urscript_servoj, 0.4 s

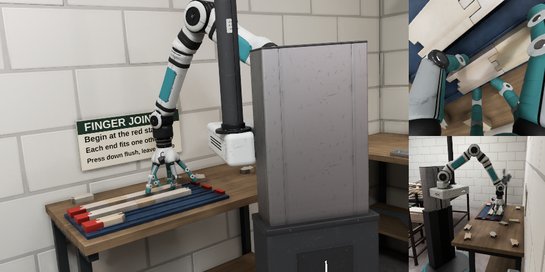R joints -41 45 105 0 30 16, 447 334 36, -1 -1 -100, 91 41 -1, 50, tips 0 -34 148, 99 -32 139, 18 27 147, -19 26 147, -99 -33 140. Torso joints 785. Base. Camera -995 413 439, 98 -16 -15, -17 -98 -7
servoj([-0.7104, 0.7923, 1.8351, 0.0008, 0.5255, 0.2867])
rq_move(175)
set_thumb([0.000, -0.034, 0.148])
set_index([0.099, -0.032, 0.139])
set_middle([0.018, 0.027, 0.147])
set_ring([-0.019, 0.026, 0.147])
set_little([-0.099, -0.033, 0.140])
set_torso([0.785])
set_base([0.000, 0.000, 0.0000])

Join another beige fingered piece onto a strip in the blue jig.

servoj([-0.6990, 0.7340, 1.8654, 0.0012, 0.5536, 0.2756])
rq_move(156)
set_thumb([0.000, -0.039, 0.148])
set_index([0.108, -0.035, 0.134])
set_middle([0.022, 0.031, 0.147])
set_ring([-0.022, 0.031, 0.147])
set_little([-0.108, -0.035, 0.134])
